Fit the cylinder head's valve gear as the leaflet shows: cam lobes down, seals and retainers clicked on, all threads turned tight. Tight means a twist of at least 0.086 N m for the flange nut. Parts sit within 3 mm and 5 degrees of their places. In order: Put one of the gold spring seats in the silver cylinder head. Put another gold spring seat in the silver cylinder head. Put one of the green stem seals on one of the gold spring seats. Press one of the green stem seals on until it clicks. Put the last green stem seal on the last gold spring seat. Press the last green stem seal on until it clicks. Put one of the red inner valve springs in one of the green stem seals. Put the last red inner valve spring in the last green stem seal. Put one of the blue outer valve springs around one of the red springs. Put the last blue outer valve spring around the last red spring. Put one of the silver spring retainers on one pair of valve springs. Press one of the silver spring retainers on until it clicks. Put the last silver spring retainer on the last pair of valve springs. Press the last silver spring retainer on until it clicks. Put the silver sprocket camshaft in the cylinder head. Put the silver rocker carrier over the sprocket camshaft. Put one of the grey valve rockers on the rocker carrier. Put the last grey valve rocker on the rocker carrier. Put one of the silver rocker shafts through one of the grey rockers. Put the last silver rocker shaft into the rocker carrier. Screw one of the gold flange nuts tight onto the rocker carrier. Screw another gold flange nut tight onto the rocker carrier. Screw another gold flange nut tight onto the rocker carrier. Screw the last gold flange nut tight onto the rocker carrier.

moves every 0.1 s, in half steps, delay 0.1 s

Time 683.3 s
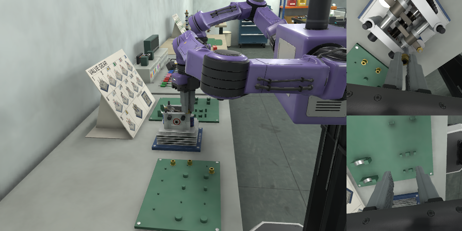C522 R526580554500600501599500485040e594516602 L510590479500600500593500536012e525537396

L500500500499608498500
L500500500499580498500
L500500500500558500500e500526500
L500500500500534500500
hold
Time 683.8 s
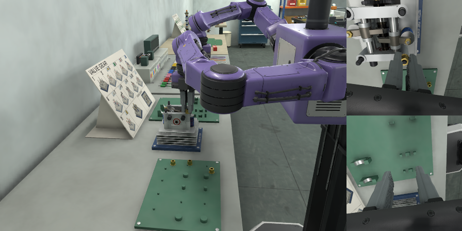C522 R526580554500600501599500485040e594516602 L510590479500600500592500461012e525545397

hold
hold
L500500500500502500510
hold
hold
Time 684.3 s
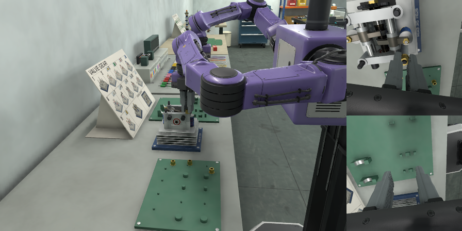C522 R526580554500600501599500485040e594517602 L510590479500600499589500455022e525546397

hold
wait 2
L501476497
L501454493500496500500
L500450485500472500500
L500464474500444500500
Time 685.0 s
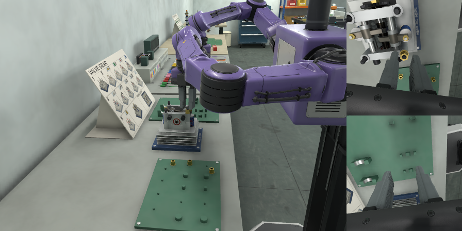C522 R526580554500600501599500485040e594517602 L510585478500600500590500456022e525544397

L500484463502414499500e513466464
L501498456502396499500e517472454
L499510452500388500500
L499516452500386500500
L498522455500384500500
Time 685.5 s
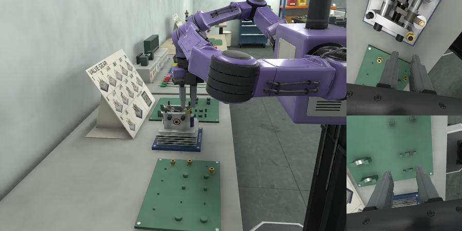C522 R526580554500600501599500485040e594516602 L510583470500600500597500524022e528536389

L500528459500384500500e521480463
L501532461500384500500e519488468
L499536461500384500500e519490468
L499536461500384500500e518490471
L500538463500386500500e518492471
